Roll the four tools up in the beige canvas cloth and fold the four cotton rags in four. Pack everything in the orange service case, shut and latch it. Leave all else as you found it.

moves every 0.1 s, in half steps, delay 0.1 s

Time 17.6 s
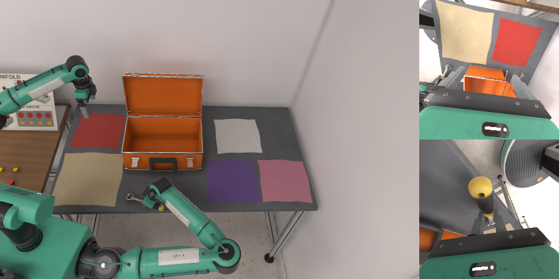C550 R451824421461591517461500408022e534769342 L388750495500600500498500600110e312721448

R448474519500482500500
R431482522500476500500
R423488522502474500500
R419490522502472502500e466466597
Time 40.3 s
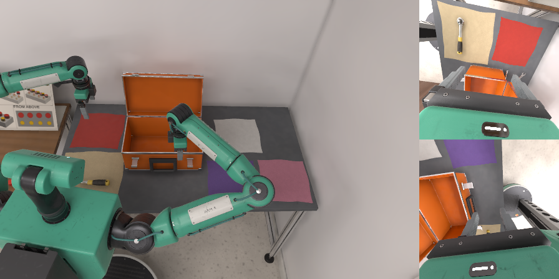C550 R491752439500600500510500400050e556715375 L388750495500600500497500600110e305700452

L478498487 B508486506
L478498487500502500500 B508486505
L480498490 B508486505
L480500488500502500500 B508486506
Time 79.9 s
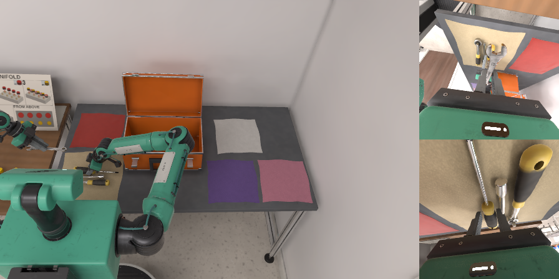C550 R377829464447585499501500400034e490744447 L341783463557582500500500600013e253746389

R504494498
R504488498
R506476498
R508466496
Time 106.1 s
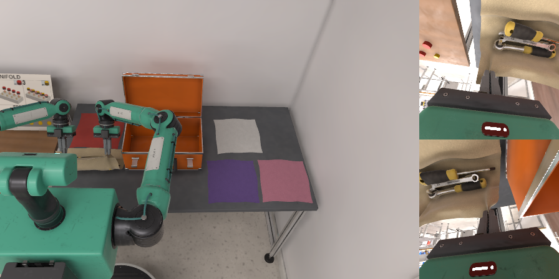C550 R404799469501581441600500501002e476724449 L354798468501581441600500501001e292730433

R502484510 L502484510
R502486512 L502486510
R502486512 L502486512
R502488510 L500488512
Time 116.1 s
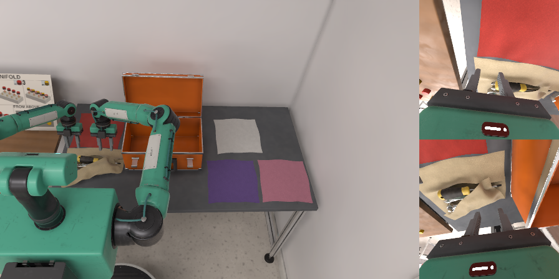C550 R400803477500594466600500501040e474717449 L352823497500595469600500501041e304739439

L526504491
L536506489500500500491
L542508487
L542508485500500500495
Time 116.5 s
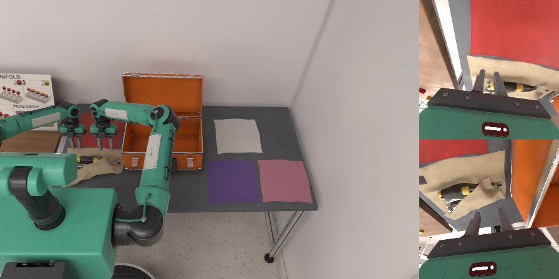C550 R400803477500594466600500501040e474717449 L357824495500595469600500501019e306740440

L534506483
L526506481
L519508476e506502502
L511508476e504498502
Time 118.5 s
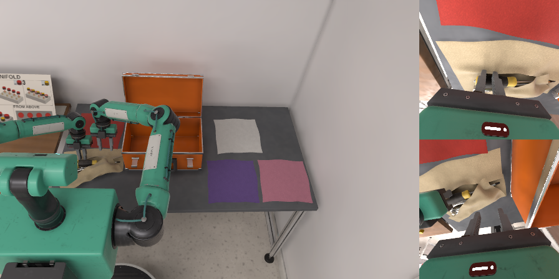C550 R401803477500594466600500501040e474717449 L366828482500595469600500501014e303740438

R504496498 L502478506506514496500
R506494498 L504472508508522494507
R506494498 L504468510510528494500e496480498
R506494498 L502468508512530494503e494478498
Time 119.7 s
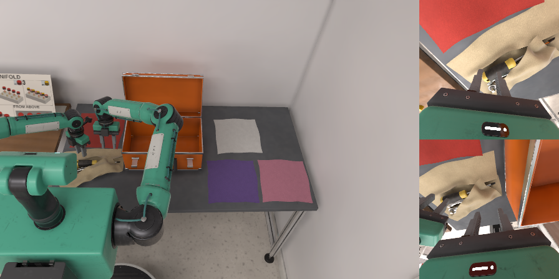C550 R404799478500594466600500501040e478715448 L367818482497599486581494442030e298734436

R510490500 L504496486504536496500
R512490500 L504496486506534498500
R512490500 L502496488506534496500
R510490500 L502496486506534496504
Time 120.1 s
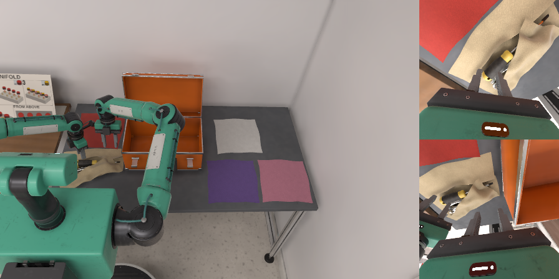C550 R406798479500594466600500501040e480714448 L368817480496599490563495422034e296732435

R508490500 L502496486506534496500
R508492500 L504496486504536496500e496498498
R508494498 L504496488504534496500e496494498
R506494498 L504496488506532496503
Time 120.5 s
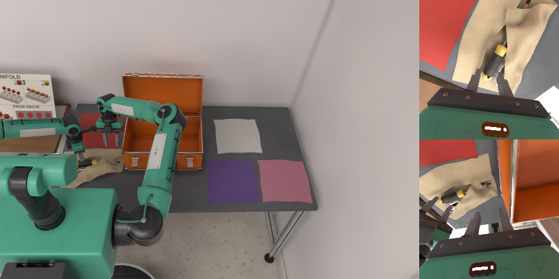C550 R408796479500594466600500501040e481713448 L368817477498600495539496408038e294732434

R506496498 L504496486506530498500
R504496498 L502498488504526498500
L502498492502518498500
L502498496502510498500
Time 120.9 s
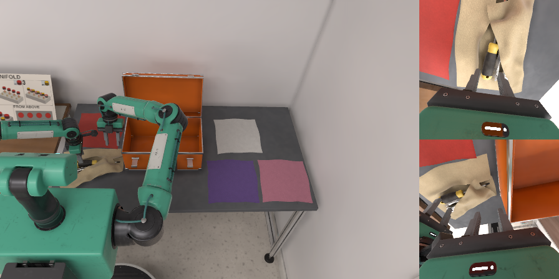C550 R409795479500594466600500501040e482713447 L369817475499600499517500401041e292731433

R502498500
L500498496500502500500
hold
R502498496
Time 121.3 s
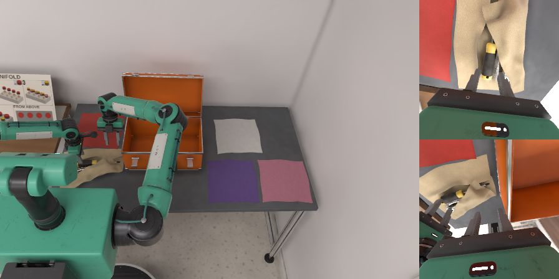C550 R409795480500594466600500501040e482713447 L369817475500600500512500401041e291731432

hold
L500502498498500500500
L500508498494500500500
L498516500490500500500
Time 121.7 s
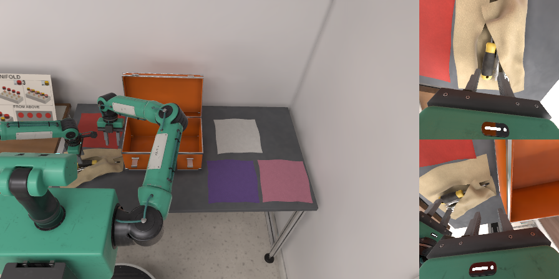C550 R409795480500594466600500501040e482713447 L368817475500600499512499401041e291731432

L498522500486500498497
L498522498488500498500
L498522498490500500500
L500520498
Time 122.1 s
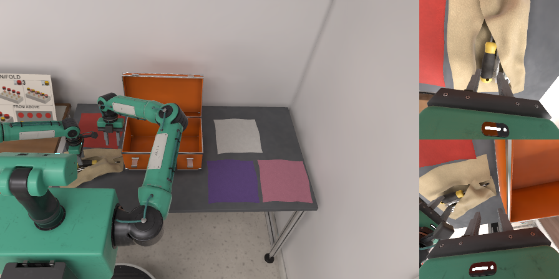C550 R409795480500594466600500501040e482713447 L368822475501600490512490401038e293735433

L502518498
L500516498
L500512498e508504504
L502508498
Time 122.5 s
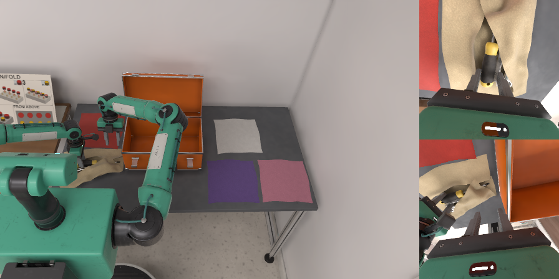C550 R409795480500594466600500501040e482713447 L368826475501599488512488401038e294738434

L502504498
L500502496
hold
hold
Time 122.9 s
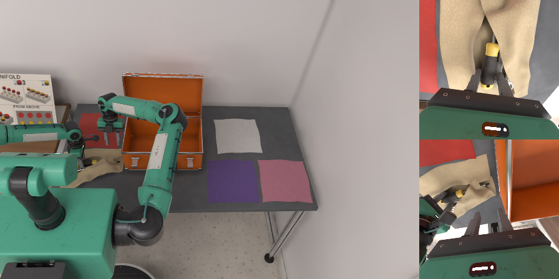C550 R409795480500594466600500501040e482713447 L368828475501599488512488401038e294738434

hold
L502498498500500500462
hold
hold
hold
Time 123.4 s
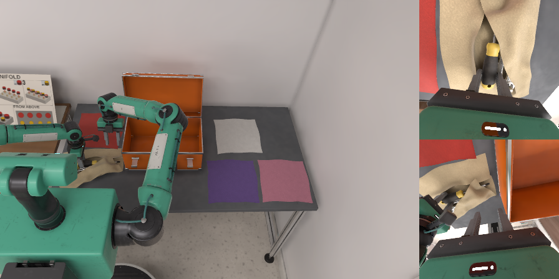C550 R409795480500594466600500501040e482713447 L368828475501599488512488401033e294738434

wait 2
L500496498
L500492498502500500500
L502486496506500500500
L502482496508500500500
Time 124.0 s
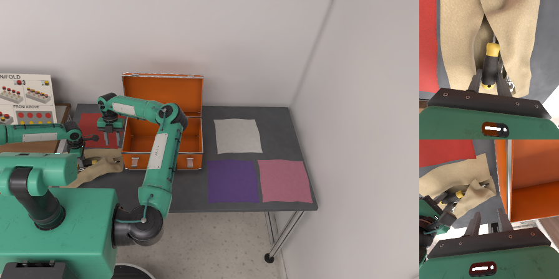C550 R409795480500594466600500501040e482713447 L368827475501599489512489401033e294738434

L500480496508500500500
L500480496508500500500
L502484498506500500500
L502490498504500500500
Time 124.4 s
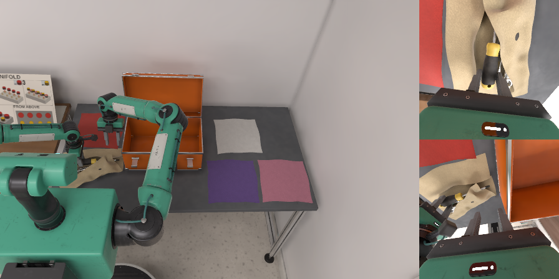C550 R409795480500594466600500501040e482713447 L368823474500600495512495401033e292735433

hold
hold
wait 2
L502496496502500500500
L502496492
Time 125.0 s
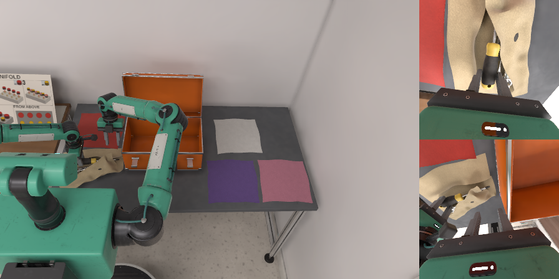C550 R409795480500594466600500501040e482713447 L368823474500600496512496401033e292735433

L500496488502498500500
L502494482504498500500
L503494478504498500500
L503496478
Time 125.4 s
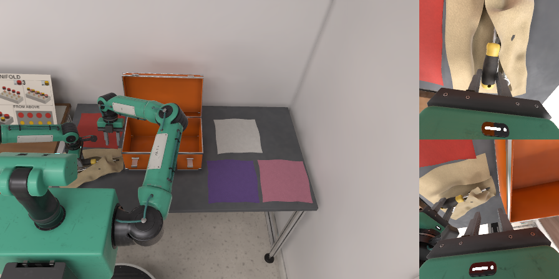C550 R409795480500594466600500501040e482713447 L368822472500600498513498401033e290734432

L503498478502498500500
L503498478
L502498480e500496500
L502500480
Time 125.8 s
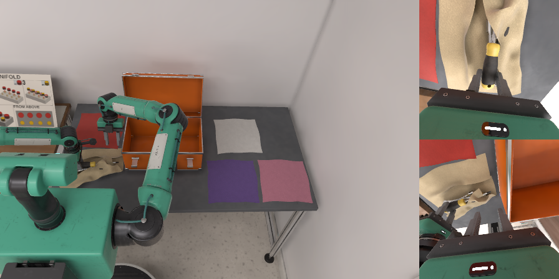C550 R409795480500594466600500501040e482713447 L368822468500600500514500401033e289734431

L500504486500500502500
L500506490
L500504496
L502502498500500500500
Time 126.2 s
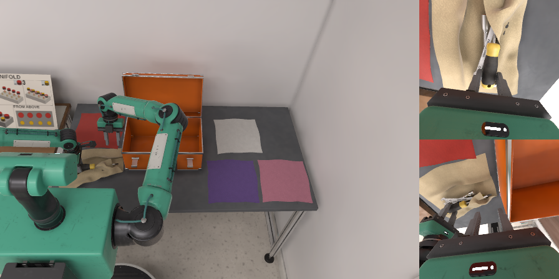C550 R409795480500594466600500501040e482713447 L368823465500600500515500401033e288734431

L502500498
hold
hold
L500500498
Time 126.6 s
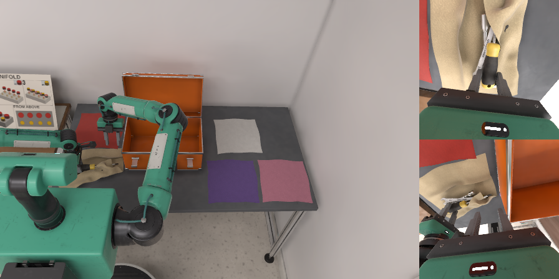C550 R409795480500594466600500501040e482713447 L368823465500600500515500401033e289734431

hold
L502502498
L502502498
hold
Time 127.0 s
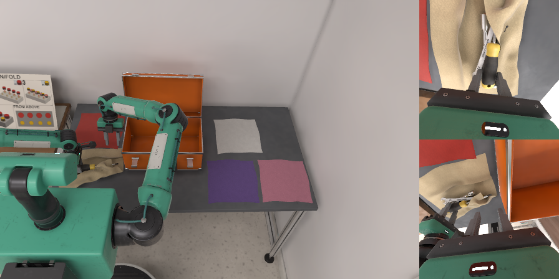C550 R409795480500594466600500501040e482713447 L368824465500600500515500401033e289734431

hold
L500498498500500500510
L500498498500500500503
hold
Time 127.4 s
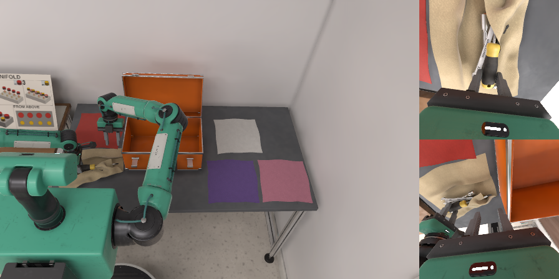C550 R409795480500594466600500501040e482713447 L368824465500600500515500401041e289734431

L502498498500500502504
hold
L502498498500500500500
L500498498500500500505
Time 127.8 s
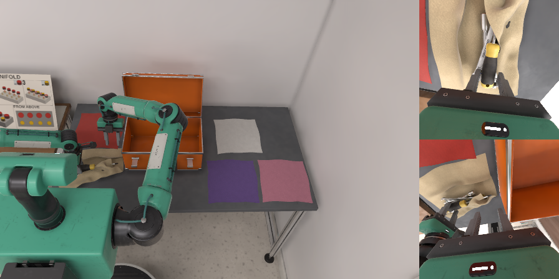C550 R409795480500594466600500501040e482713447 L368824465499600500515500401040e289734431

hold
hold
L502498498
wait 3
L500494498
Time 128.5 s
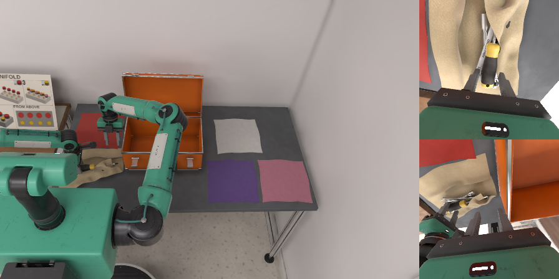C550 R409795480500594466600500501040e482713447 L368824465499600500515500401045e289734431

L500486496
L500474496
L498466496
L496462496500496500500
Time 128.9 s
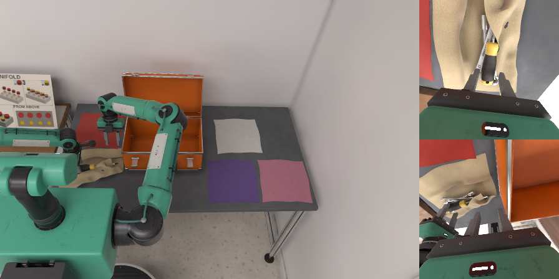C550 R409795480500594466600500501040e482713447 L368820465499600500515500401045e288733431

L494462494500490500500
Re496508502 L492468488500482500500e490482492
L490478482500474500500e488486492
L489486478500468500500
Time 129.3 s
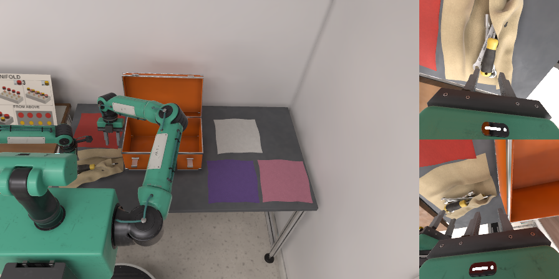C550 R409795480500594466600500501040e482713447 L366813463500600500525500403045e285729429

L487492476500466500500
L487494476500464500500
L487492478500462502497
L487492476500462502500
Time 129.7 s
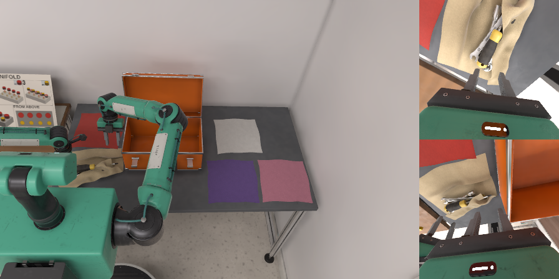C550 R409795480500594466600500501040e482713448 L363812458500600500550500413045e281728426

L487492476500462500500
Re496504500 L487492476500464500500e484496488
L487492476500464500500e486492488
L487492476500464500500
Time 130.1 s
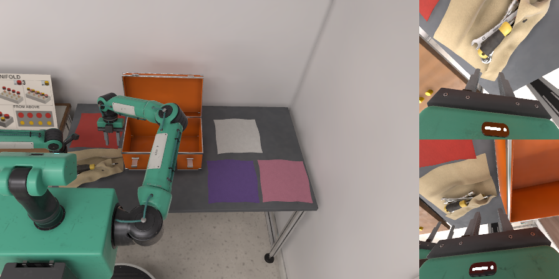C550 R409795480500594466600500501040e482713447 L360810454500600500573501431042e277728422

L489494476498464500500
L487494476498464500500
L487492476500464502500
L487492476500462502500
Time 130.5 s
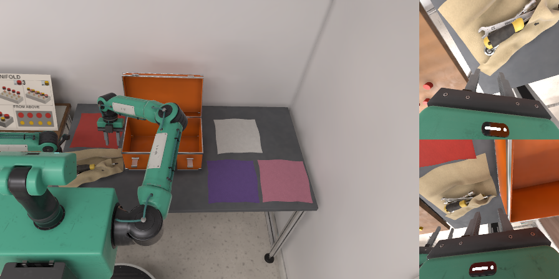C550 R409795480500594466600500501040e482712447 L356809449500600500589500454042e273728418

L489492476500462500500
L487492476500464500500
L489494476500464500497e488496486
L488494480500468500497
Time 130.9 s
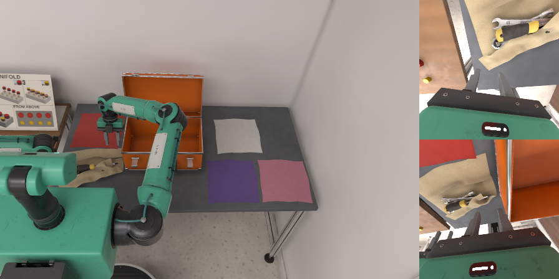C550 R409795480500594466600500501040e482712447 L353808444500600500598500481042e269728414

L490492482500472502500
L494494486500480502500
L498496490500488500500
L500498496
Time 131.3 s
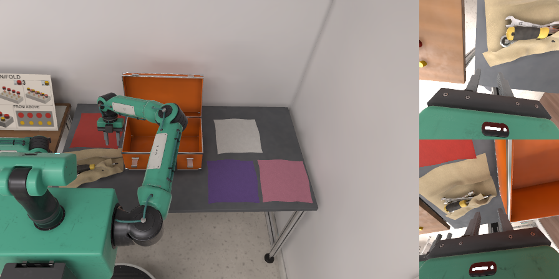C550 R409795480500594466600500501040e482712447 L351807440499600500600501500039e267727411

hold
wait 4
L504498498
hold
hold
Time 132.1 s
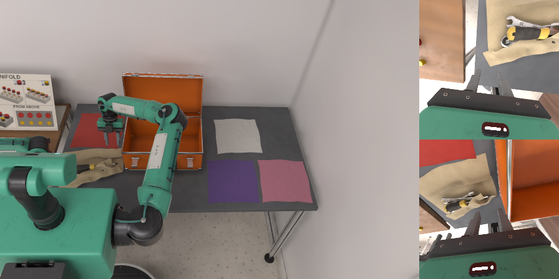C550 R409795480500594466600500501040e482712447 L351807440500600500600500501039e266728411

hold
R500504496502500500500 L502502498500498500500
R496510496504498500503 L504510500500494500500
R490520494508496502500 L506520504500490500500
R486530494512494502504 L506528508500484500500
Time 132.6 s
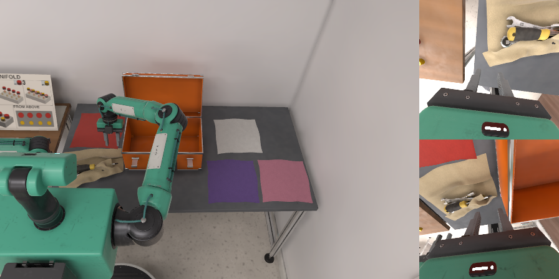C550 R409796479501595468600500502043e481713448 L351808441500600500600500503039e267728411

R482538492516494502500 L508536512500480500500
R480542492518494502500 L508542512500478500500
R482538492516494502500e482502502 L508540510500480502500
R486532492514494502503e482502502 L508532508500482502500e516514516
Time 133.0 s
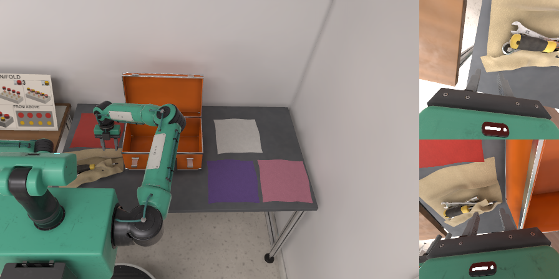C550 R405805478500598478600501507047e480715448 L353816443500600500599500517039e269733414

R490522494512496500500e490508502 L506520506502488500500
R494512494506498500500e492508502 L504510504502494500500
R498504498 L502504500
L502500498
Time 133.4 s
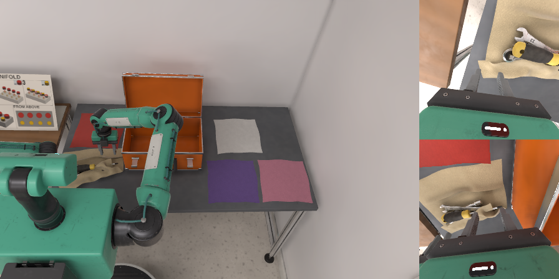C550 R402811477500599486600501510050e477715448 L353822445499600500596501526039e271735416

hold
hold
R500504496504496500500 L502502498
R498510494508494502497 L502508500
